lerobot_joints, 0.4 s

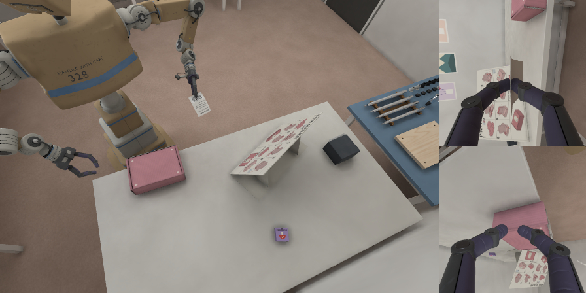R joints 91 67 -111 131 -36 -21 6, 369 -231 140, 41 43 -81, -71 70 1, 13, tips 0 -15 146, 0 14 147. L joints 26 88 -108 124 57 8 55, 320 351 160, 87 -44 -25, -26 3 -97, 0, tips 0 3 145, 0 -7 146. Torso joints 521. Base. Camera 988 -57 1023, -36 32 -88, 63 78 2
{"right_j1.pos": 90.8, "right_j2.pos": 66.7, "right_j3.pos": -111.1, "right_j4.pos": 131.3, "right_j5.pos": -36.2, "right_j6.pos": -21.1, "right_j7.pos": 5.7, "right_grip.pos": 10, "right_thumb_x.pos": 0.0, "right_thumb_y.pos": -14.8, "right_thumb_z.pos": 146.0, "right_index_x.pos": 0.0, "right_index_y.pos": 14.4, "right_index_z.pos": 146.7, "left_j1.pos": 25.6, "left_j2.pos": 87.6, "left_j3.pos": -107.6, "left_j4.pos": 123.6, "left_j5.pos": 57.4, "left_j6.pos": 8.0, "left_j7.pos": 55.5, "left_grip.pos": 0, "left_thumb_x.pos": 0.0, "left_thumb_y.pos": 3.4, "left_thumb_z.pos": 145.3, "left_index_x.pos": 0.0, "left_index_y.pos": -7.3, "left_index_z.pos": 146.3, "t1.pos": 521.1, "forward.pos": 0.0, "left.pos": 0.0, "turn_left.pos": 0.0}

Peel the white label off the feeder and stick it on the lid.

{"right_j1.pos": 90.8, "right_j2.pos": 66.7, "right_j3.pos": -111.1, "right_j4.pos": 131.3, "right_j5.pos": -36.3, "right_j6.pos": -21.1, "right_j7.pos": 5.7, "right_grip.pos": 10, "right_thumb_x.pos": 0.0, "right_thumb_y.pos": -14.8, "right_thumb_z.pos": 145.6, "right_index_x.pos": 0.0, "right_index_y.pos": 14.4, "right_index_z.pos": 146.0, "left_j1.pos": 25.6, "left_j2.pos": 87.6, "left_j3.pos": -107.6, "left_j4.pos": 123.6, "left_j5.pos": 57.3, "left_j6.pos": 8.1, "left_j7.pos": 55.5, "left_grip.pos": 0, "left_thumb_x.pos": 0.0, "left_thumb_y.pos": -16.1, "left_thumb_z.pos": 133.4, "left_index_x.pos": 0.0, "left_index_y.pos": 21.8, "left_index_z.pos": 128.1, "t1.pos": 521.1, "forward.pos": -1.0, "left.pos": -6.2, "turn_left.pos": 0.1}
